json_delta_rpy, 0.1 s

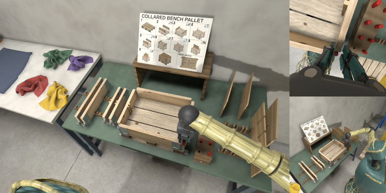R 461 -364 192, 1 0 -100, -33 -94 0, 25. Base. Camera 87 -257 1062, 60 9 -79, 1 -99 -11

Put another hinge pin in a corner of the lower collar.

{"arm": {"position": {"x": 0.0, "y": -0.3, "z": 9.3}}}
